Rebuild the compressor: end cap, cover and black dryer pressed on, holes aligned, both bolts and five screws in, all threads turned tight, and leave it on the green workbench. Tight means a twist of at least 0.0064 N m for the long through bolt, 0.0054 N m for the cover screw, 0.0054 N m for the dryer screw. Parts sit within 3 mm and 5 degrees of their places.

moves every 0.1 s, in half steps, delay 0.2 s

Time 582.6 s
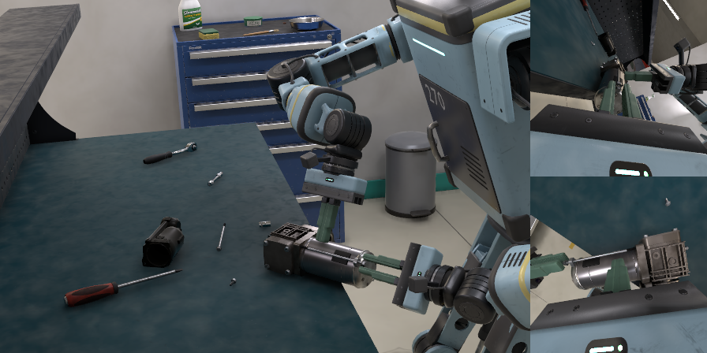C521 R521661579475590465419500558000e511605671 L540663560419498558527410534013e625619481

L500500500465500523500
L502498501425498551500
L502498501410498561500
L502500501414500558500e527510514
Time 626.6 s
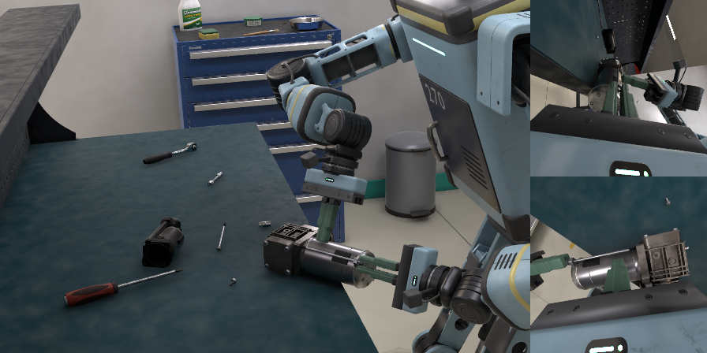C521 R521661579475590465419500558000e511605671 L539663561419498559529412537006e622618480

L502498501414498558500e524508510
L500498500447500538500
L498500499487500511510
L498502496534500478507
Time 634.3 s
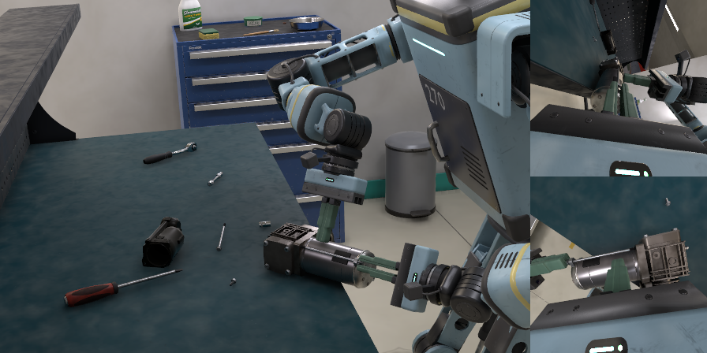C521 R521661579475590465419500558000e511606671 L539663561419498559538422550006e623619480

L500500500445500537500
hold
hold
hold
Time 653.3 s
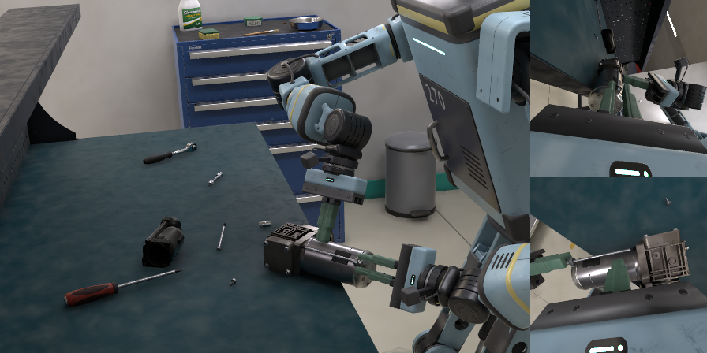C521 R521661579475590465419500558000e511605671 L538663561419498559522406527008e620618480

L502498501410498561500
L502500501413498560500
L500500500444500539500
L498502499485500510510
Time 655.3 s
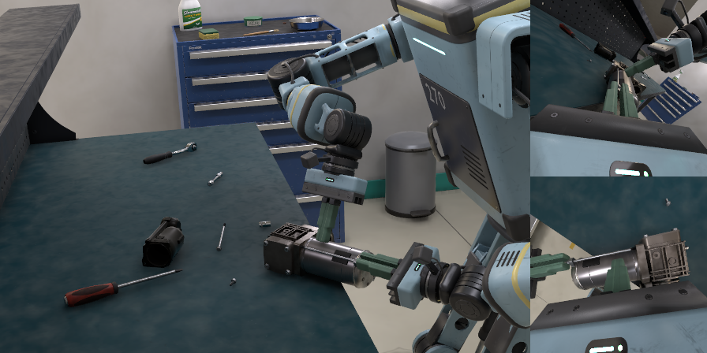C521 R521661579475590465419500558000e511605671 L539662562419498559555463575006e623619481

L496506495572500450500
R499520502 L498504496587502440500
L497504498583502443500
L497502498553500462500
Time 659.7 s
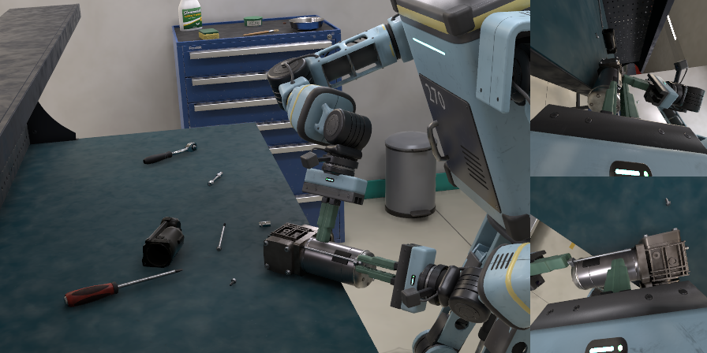C521 R521661579475590465419500558000e511605671 L538663561419498559524408531006e620618480

L502500501411500559500
L500502500445500537500
L500502500481500512500
hold
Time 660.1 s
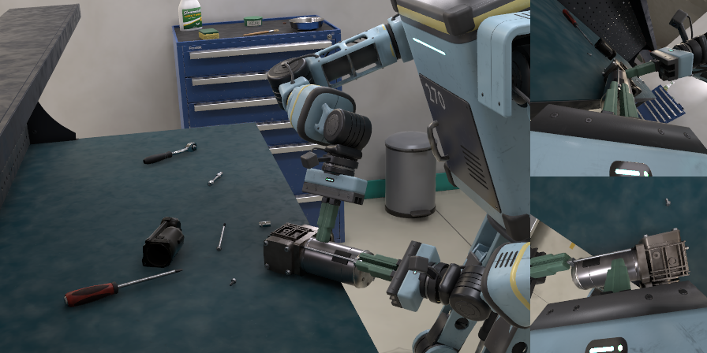C521 R521661579475590465419500558000e511605671 L539663562419499559554459574006e623619481

hold
L498504496539500474510
L497504493576502447507
L496506495588502438500
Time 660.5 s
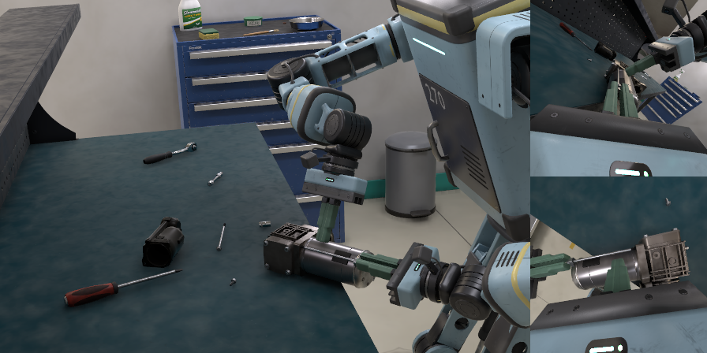C521 R521661579475590465419500558000e511605671 L539663562419499559555463575006e623619481

L497504498583500443500
L497502498555500463500
L499500497515500490486
L500500500465500523500
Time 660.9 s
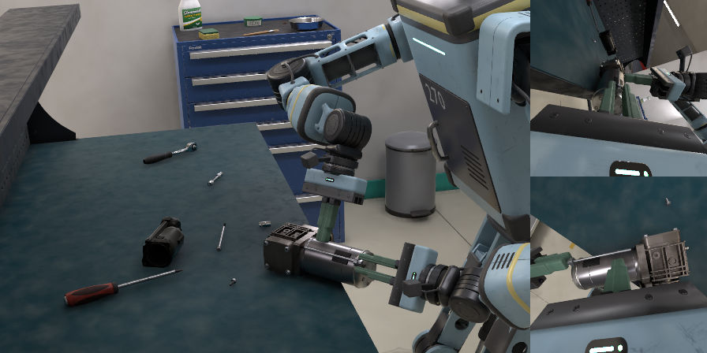C521 R521661579475590465419500558000e511605671 L538664561419499558523408531013e619618480

L502500501426500549500
L502500501410500561500
L502500501413498560500
L500502500442498538500
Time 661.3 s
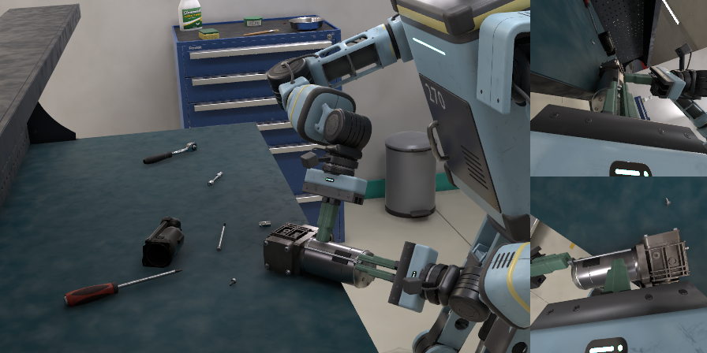C521 R521661579475590465419500558000e511605671 L538663561419498559538422550007e621618480

L498504499482500510510
L498504496532502477507
L496504495572502450500
L496504495588500438500
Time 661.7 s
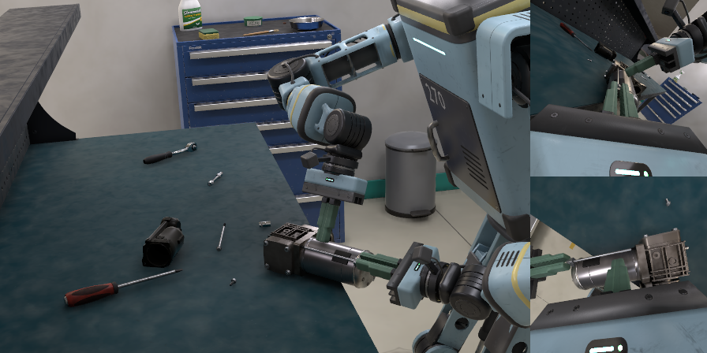C521 R521661579475590465419500558000e511605671 L539662562419498558554462575009e623619481

L497506498586500442500
L498504499555500463500
L498500499516502489486
L500500500466500522500
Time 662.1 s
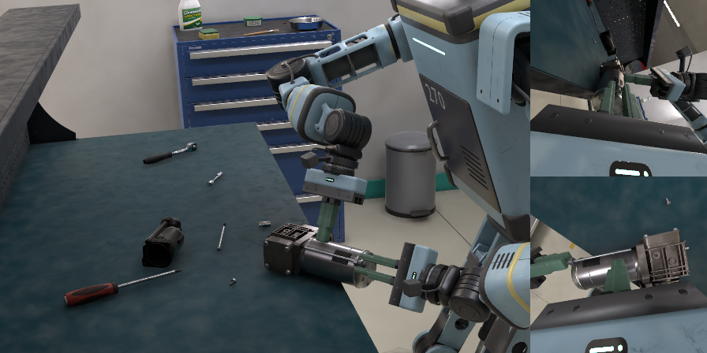C521 R521661579475590465419500558000e511605671 L538664561419498558524408530014e619618480

L500498500425498551500
L502500501409498562500
L502500501413500560500
L500502500445500537500
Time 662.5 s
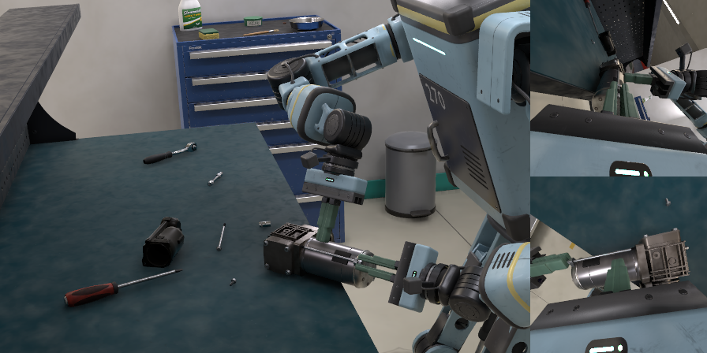C521 R521661579475590465419500558000e511605671 L538663561419498558543430557007e622619480

L498502499485500510510
L498504496533500476507
L496504495572502450500
L495504497590502439500
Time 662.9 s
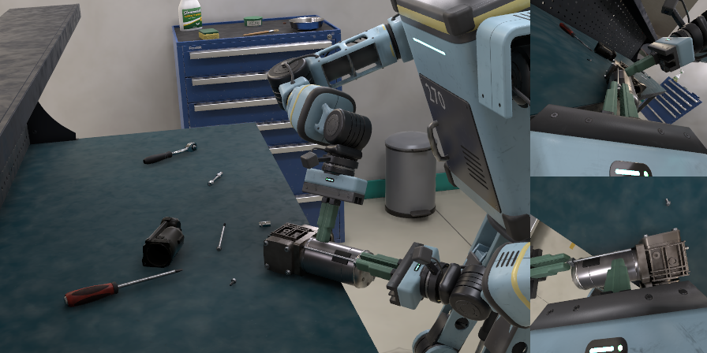C521 R521661579475590465419500558000e511605671 L539663562419498559555462575008e623619481

L497504498587500440500
L499504497556500461500
L498502499515500490486
L500500500465500523500
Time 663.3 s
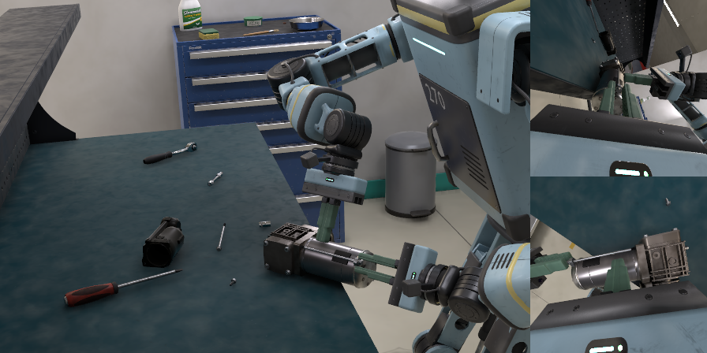C521 R521661579475590465419500558000e511605671 L538663561419499558523408530014e619618480

L499500502426500549500
L501500503410498561500
L501500503413498560500
L499502502442500538500
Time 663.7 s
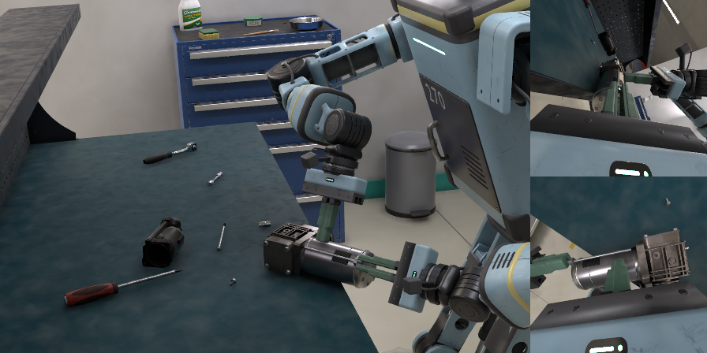C521 R521661579475590465419500558000e511605671 L538663561419498559538423550006e621618480

L498502499483500509510
L497504498533500476507
L495504497574502451500
L496504495590502439500
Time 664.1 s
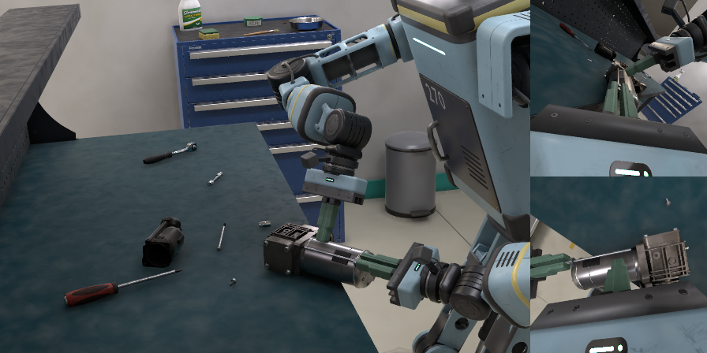C521 R521661579475590465419500558000e511605671 L539663562419499558553458573016e622619481

L498504496587502440500
L498502499556500461500
L498502499513500489486
L500500500465500523500
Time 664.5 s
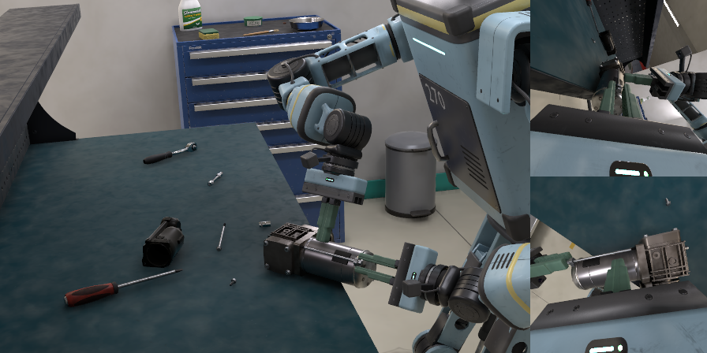C521 R521661579475590465419500558000e511605671 L538663561419498559524408530013e619618480

L500500500426498549500
L502500501410498561500
L502500501413500560500
L500502500445500537500
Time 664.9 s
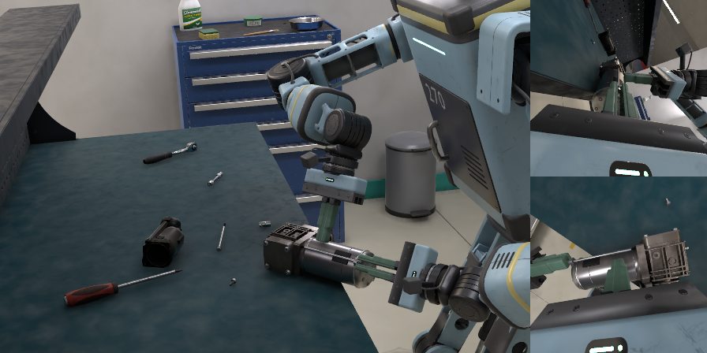C521 R521661579475590465419500558000e511605671 L538663562419499558542430557006e622619480

hold
L498502499497500501500
hold
hold
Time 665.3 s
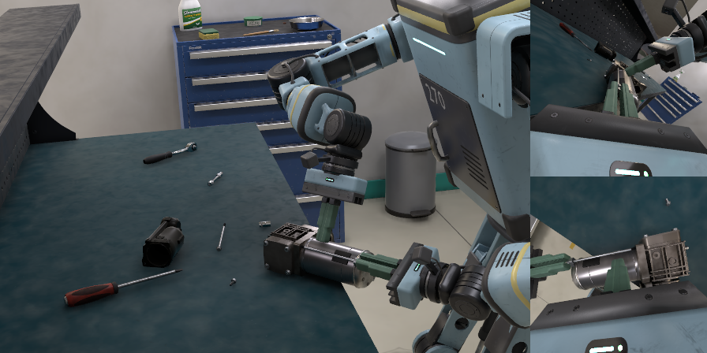C521 R521661579475590465419500558000e511605671 L539663562419498559555463575006e623619481

L498504496539500474510
L496504495576502447507
L496504495589502437500
L496502495584500441500
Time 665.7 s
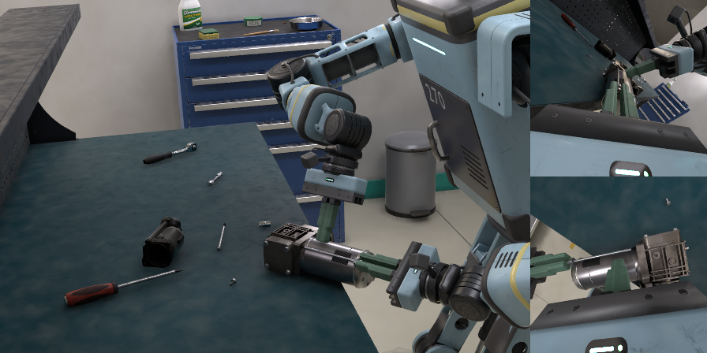C521 R521661579475590465419500558000e511605671 L539663562419498559548442565013e622619481

L497502498555500463500
L498502499515500490486
L500500500465500523500
L502500501426500549500
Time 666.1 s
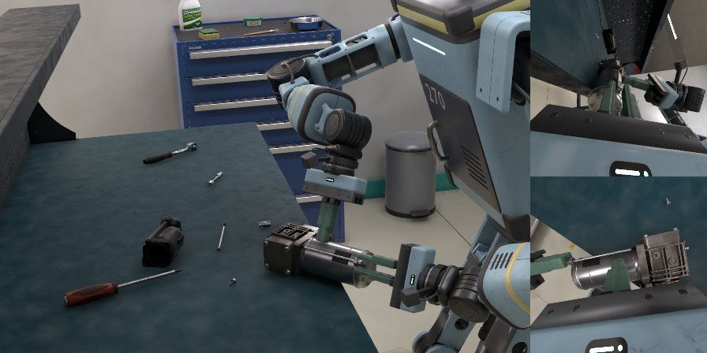C521 R521661579475590465419500558000e511605671 L538663561419498558522406528007e619618480

L502500501410498561500
L502500501413498560500
L500502500444500539500
L498504499485500510510
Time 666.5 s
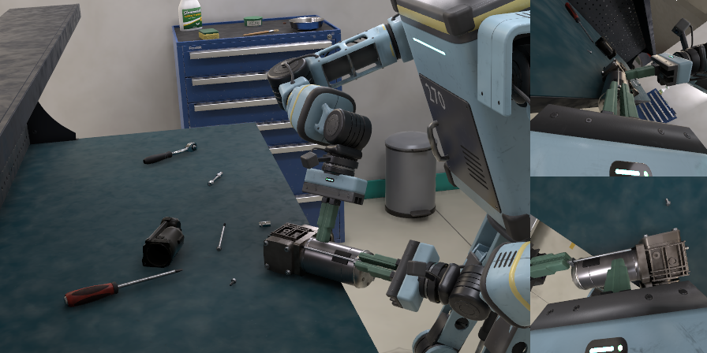C521 R521661579475590465419500558000e511605671 L538662562419498558552454572007e623619481

L498504496533502476507
L498504496572502450500
L496504495590502439500
L497504498586502442500
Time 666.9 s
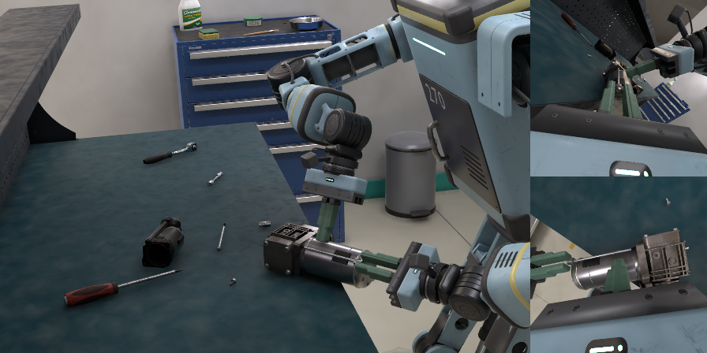C521 R521661579475590465419500558000e511605671 L538663561419499559545434561014e621618480

L497502498555500463500
L498502499514500488486
L500500500466500522500
L500498500426498549500
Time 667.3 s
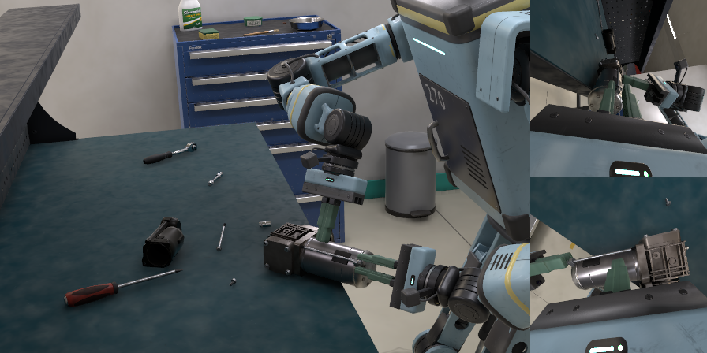C521 R521661579475590465419500558000e511605671 L538663561419498559522407528007e619618480

L501500503410498561500
L501500503413500560500
L500502500444500539500
L498502499485500510510
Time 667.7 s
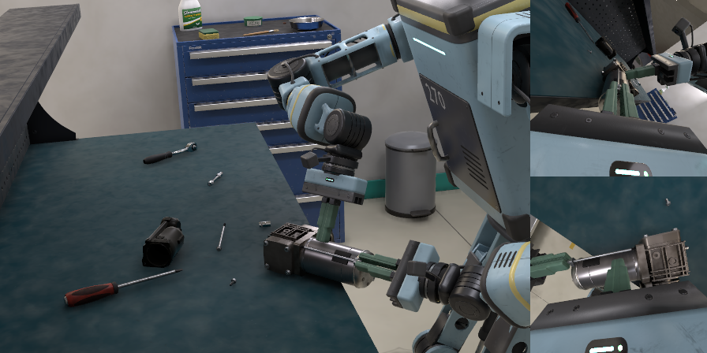C521 R521661579475590465419500558000e511605671 L538663562419499558552454572007e622619481

L498504496533500476507
L496504495574502451500
L495504497590502439500
L497504498587502440500
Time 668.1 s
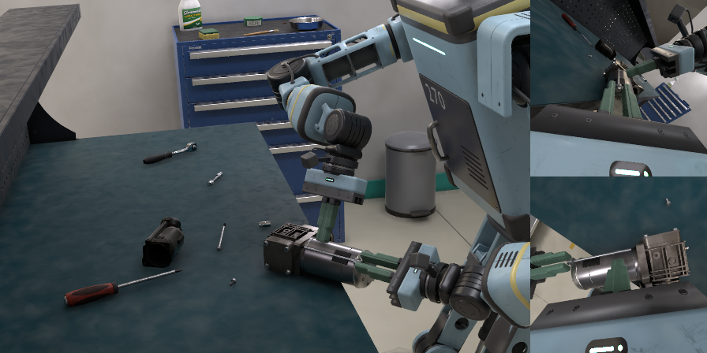C521 R521661579475590465419500558000e511605671 L538663561419498558545435561014e621619480

L497502498556500461500
L498502499515500490486
L500500500465500523500
L502500501426500549500
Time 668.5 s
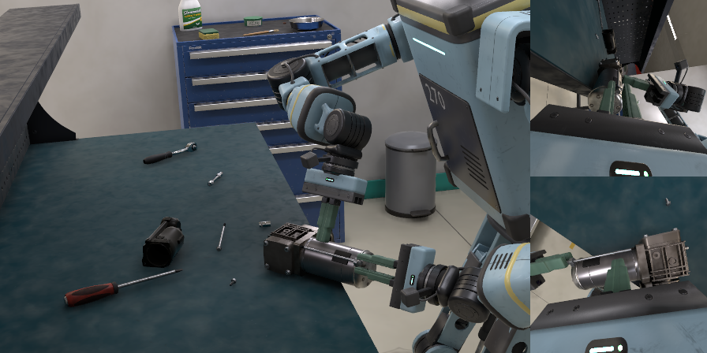C521 R521661579475590465419500558000e511605671 L538663561419498558522407528007e619618480

L502500501410498561500
L502500501414498558500
L500502500442500538500
L500502500482500510510
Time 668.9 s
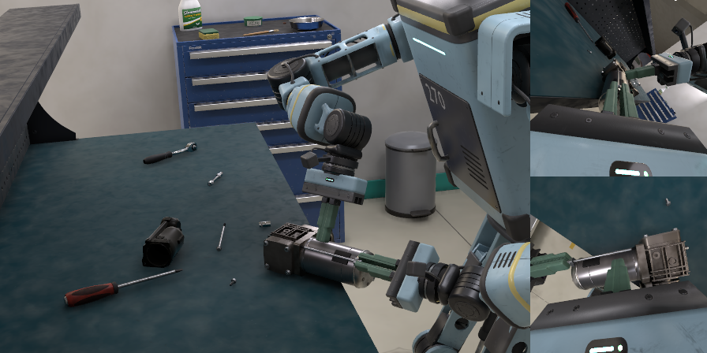C521 R521661579475590465419500558000e511605671 L538663562419498559552453571006e622619481

L498504496533500476507
L498504496574502451500
L496504495590502439500
L497504498587502440500
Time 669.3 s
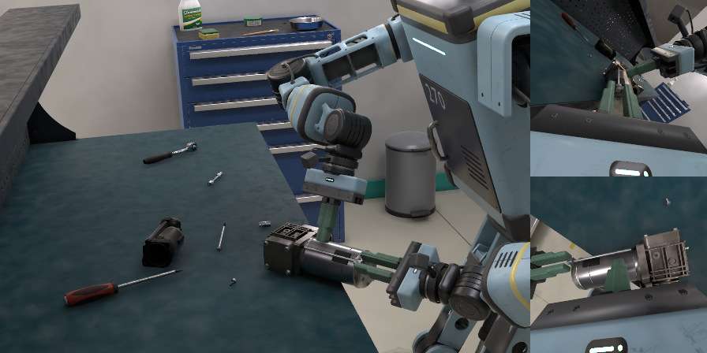C521 R521661579475590465419500558000e511605671 L538663562419498559545435561013e621619480

L497502498556500461500
L498502499513500489486
L500500500465500523500
L500498500426498549500
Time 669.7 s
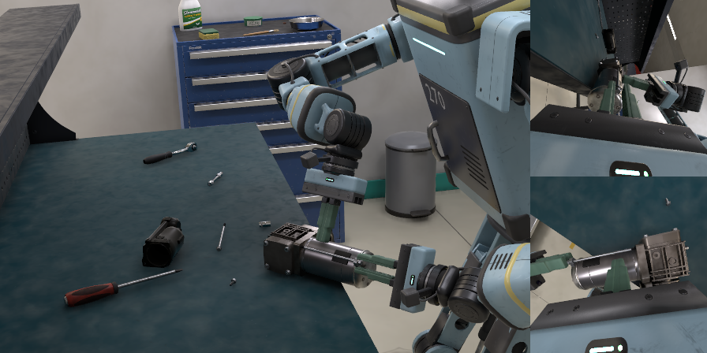C521 R521661579475590465419500558000e511605671 L538663561419498559522407528007e619618480

L502498501410498561500
L501500503414500558500
L500502500445500537500
hold
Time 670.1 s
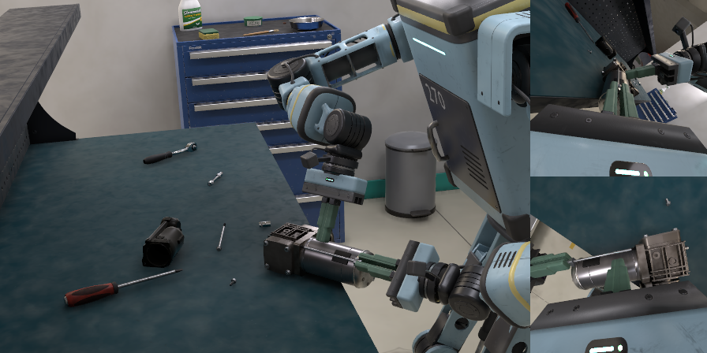C521 R521661579475590465419500558000e511605671 L538663562419499558550446568006e622619480

hold
hold
L498504496540500472510
L496504495578502447507
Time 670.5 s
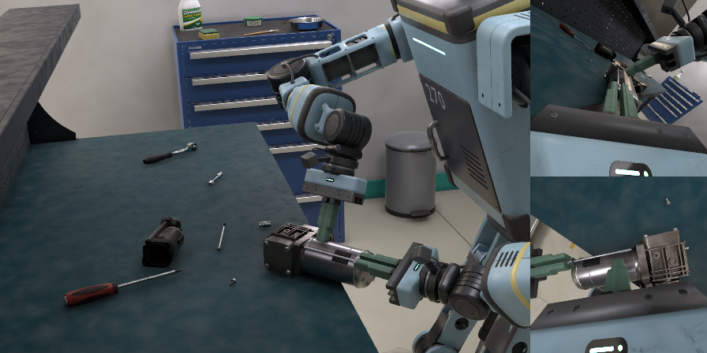C521 R521661579475590465419500558000e511605671 L538663562419498559555463575006e623619481

L496504495591502438500
L497504498584502441500
L497502498556500461500
L497500498516500489486
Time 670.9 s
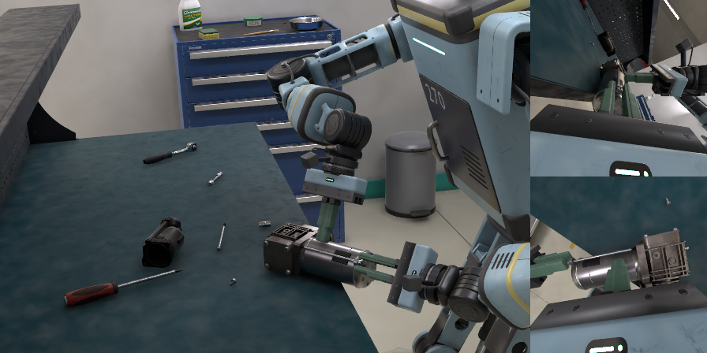C521 R521661579475590465419500558000e511605671 L538663561419499559527410534013e619618480

L500500500465500523500
L500498500425498551500
L502498501410498561500
L502498501414498558500
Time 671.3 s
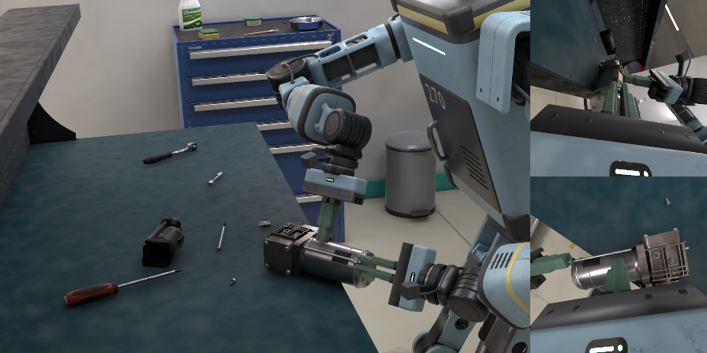C521 R521661579475590465419500558000e511605671 L538663562419499558538423551006e620618480

L500500500444500539500
L499502497484500511510
L498502496535500477507
L498504496575502449500
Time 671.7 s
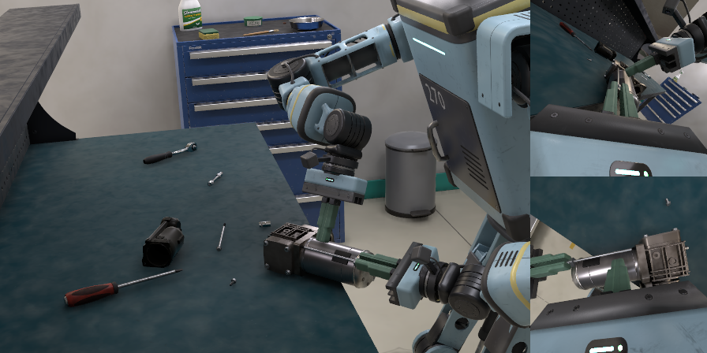C521 R521661579475590465419500558000e511605671 L538663562419499558555462575016e623619481

L497504498591502438500
L497504498587502440500
L497502498555500463500
L498502499515500490486
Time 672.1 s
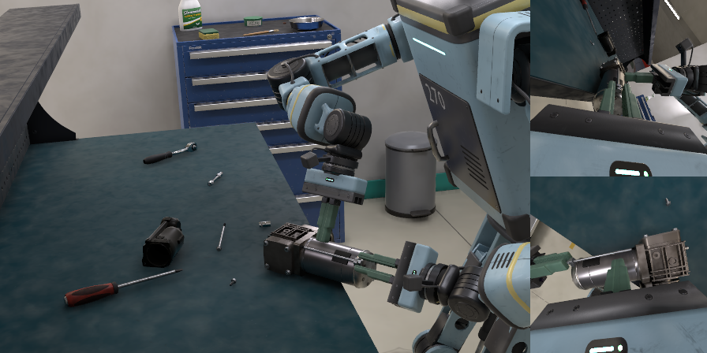C521 R521661579475590465419500558000e511605671 L538663561419499559526410534013e619618480

L500500500466500522500
L500498500426498549500
L502498501409498562500
L502500501414498558500
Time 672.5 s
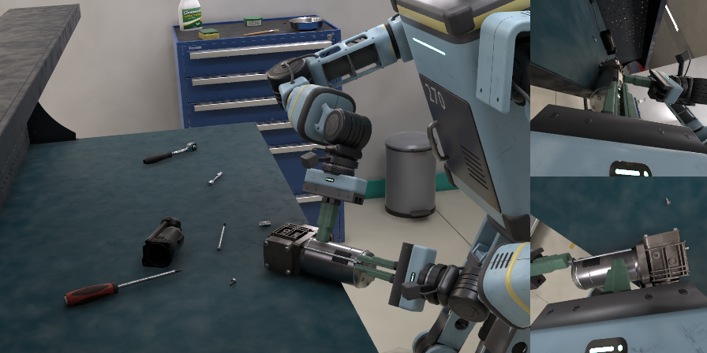C521 R521661579475590465419500558000e511605671 L538663562419499558538422550006e620618480

L500500500446500535500
L498502499481500512500
hold
L499502497500500500500
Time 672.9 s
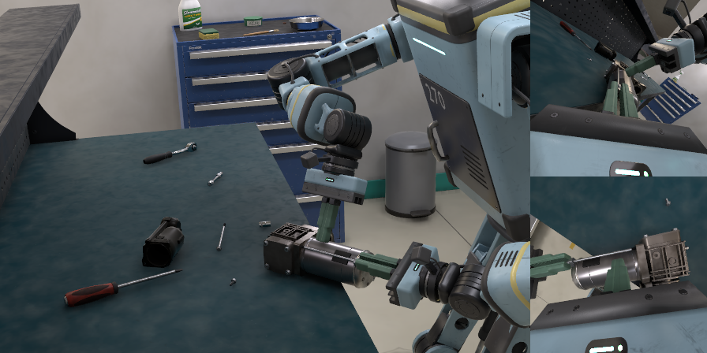C521 R521661579475590465419500558000e511605671 L538663562419499559555462575006e623619481

hold
L499502497507500497510
L498502496539500474507
L496504495574502451500
L495504497587502440500
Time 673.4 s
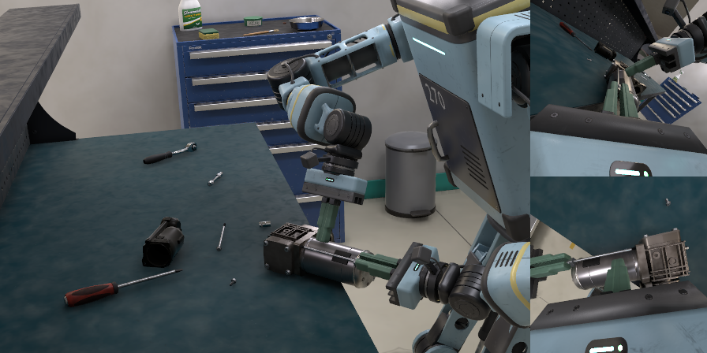C521 R521661579475590465419500558000e511605671 L538663562419498559554461574009e623619481

L497504498583502443500
L498502499555500463500
L498502499515500490486
L498498499465500523500
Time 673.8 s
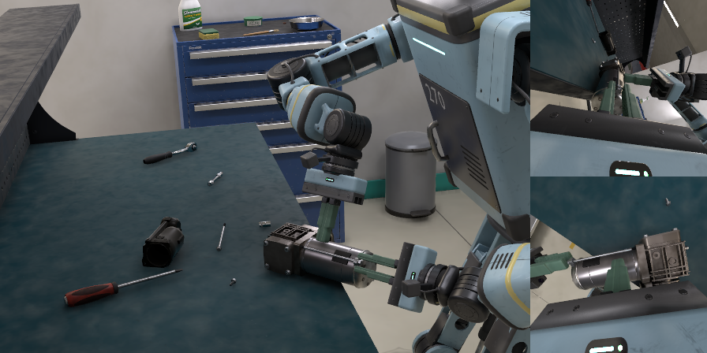C521 R521661579475590465419500558000e511605671 L538663561419498559524408530013e619618480

L500498500426498549500
L501498503409498562500
L501500503413498560500
L500500500445500537500
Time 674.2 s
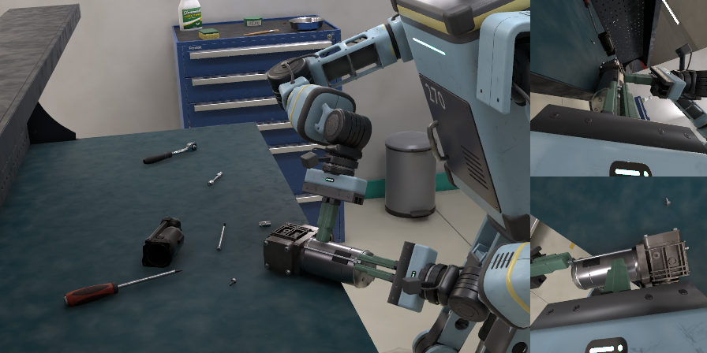C521 R521661579475590465419500558000e511605671 L538663562419498558542430557007e621619480

L498500499485500510510
L498502496535500477507
L496504495574502451500
L496504495590502439500
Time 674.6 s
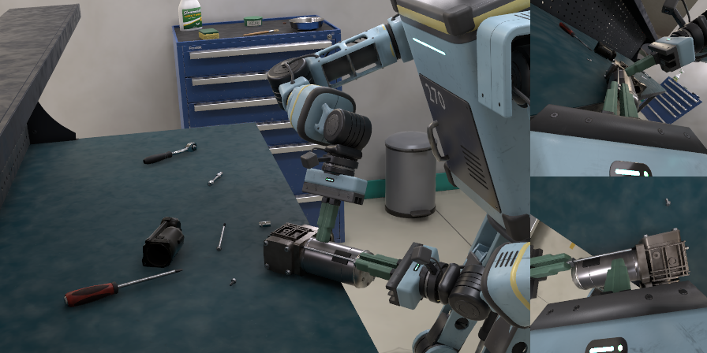C521 R521661579475590465419500558000e511605671 L538663562419498558554458573013e622619481

L497504498587502440500
L498504499556502461500
L498502499513500489486
L498498499465498523500
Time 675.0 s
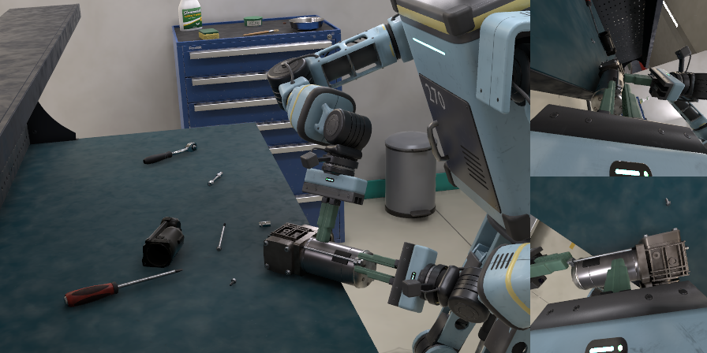C521 R521661579475590465419500558000e511605671 L538663561419498559524407529013e619618480

L500498500426498549500
L501498503409498562500
L501500503413500560500
L500500500447500538500
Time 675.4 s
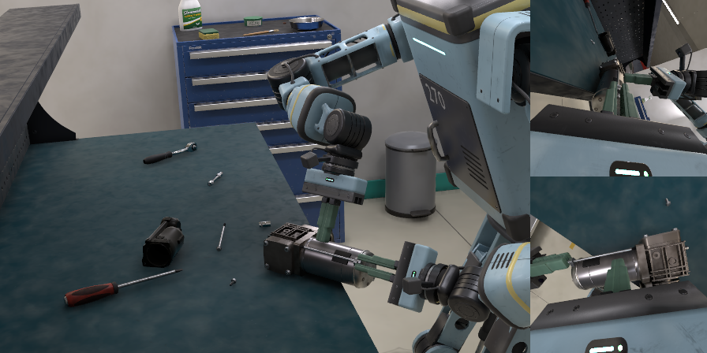C521 R521661579475590465419500558000e511605671 L538663562419499558542430557007e621619480

L498500499483500513500
hold
hold
L496502495537500473510
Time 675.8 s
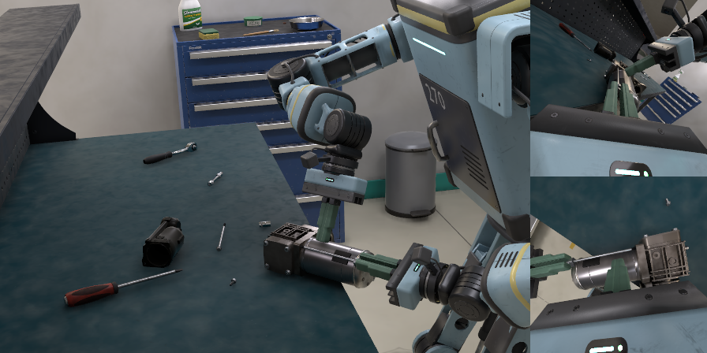C521 R521661579475590465419500558000e511605671 L539663562419498559555463575006e623619481

L496502495577500446507
L496504495591500438500
L498504496584502441500
L498502496555502463500
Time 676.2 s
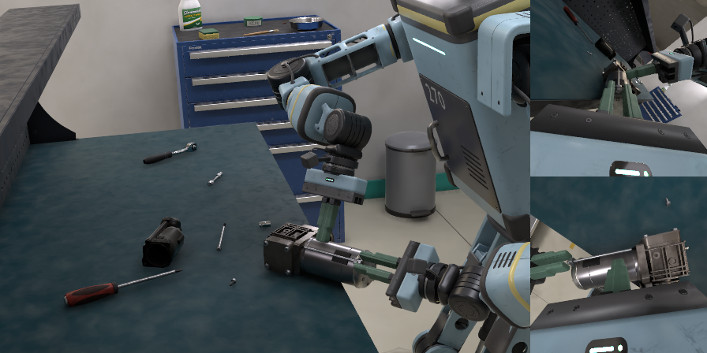C521 R521661579475590465419500558000e511605671 L538663561419498558544434560013e621618480

L498500499515500490486
L499500502465498523500
L499498502425498551500
L501498503409500562500
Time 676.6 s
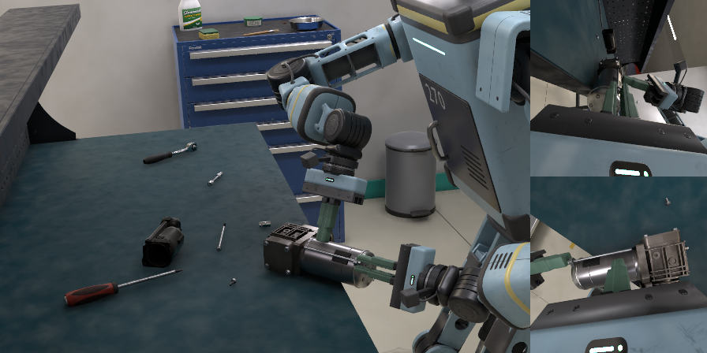C521 R521661579475590465419500558000e511605671 L538663561419499558524408531007e620618480

L501500503414500558500
L500500500445498537500
L497502498485498510510
L497502498533500476507
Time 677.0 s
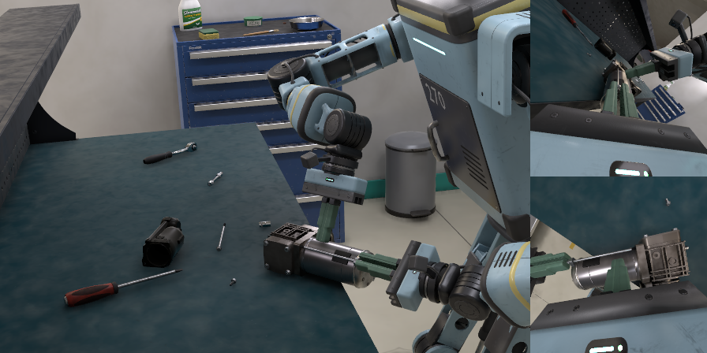C521 R521661579475590465419500558000e511605671 L539662562419499559554459574006e623619481

L496504495574502451500
L496504495590502439500
L498504496587502440500
L498502499556500461500
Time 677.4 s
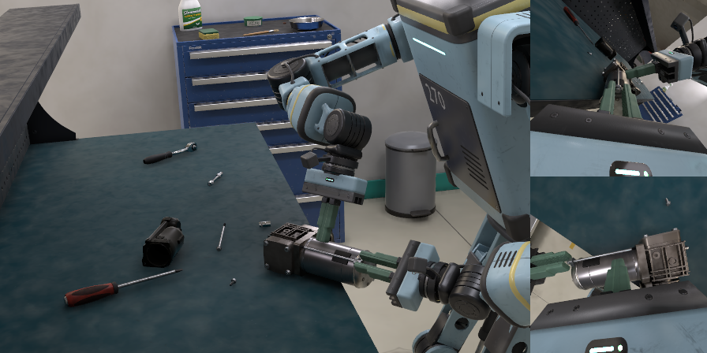C521 R521661579475590465419500558000e511605671 L538663561419498558545434561013e621618480

L498502499515500490486
L499500502465500523500
L499498502426498549500
L501498503410498561500
